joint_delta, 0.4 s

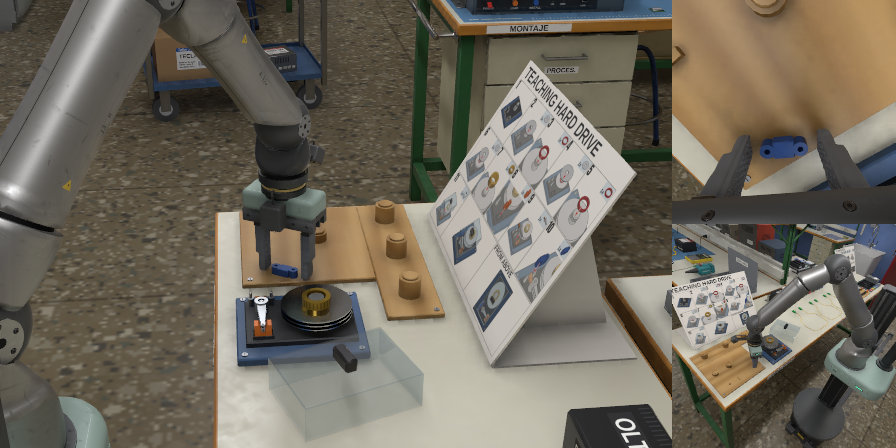R joints 46 35 8 104 -7 41 -5, 433 -329 15, 0 0 -100, -50 -87 0, 57. Torso joints 511. Camera -778 -271 712, 88 -10 -46, -11 -99 0

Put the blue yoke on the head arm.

R501500501500499500496476
